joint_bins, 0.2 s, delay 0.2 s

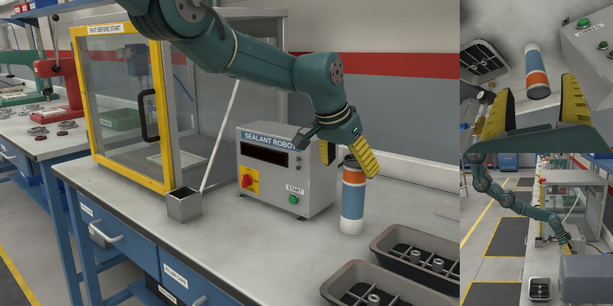R joints -44 4 37 31 -6 -46 11, 425 300 160, 38 26 -89, -58 82 0, 82. Torso joints 635. Base. Camera 165 -413 443, 1 95 -32, 100 -2 -5

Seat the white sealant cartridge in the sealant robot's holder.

129 157 99 110 126 145 130 195 128 128 128 128
